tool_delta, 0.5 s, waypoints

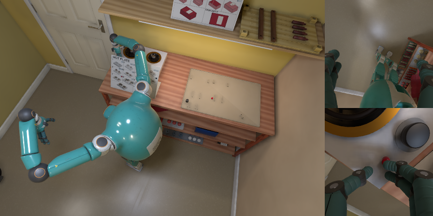R -360 1360 1240, 2 100 1, 45 0 -89, 18, tips 0 -19 145, 12 15 142, -12 17 147. L -662 1125 414, 0 100 0, 2 0 100, 126, tips 0 75 145, 12 -74 147, -12 -74 147. Base. Camera 2313, 3 89 46, 100 -3 0

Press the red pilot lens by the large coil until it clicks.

R499497506501500499514t500496500i500517509m500504500 L502503498500500500500 B499500500
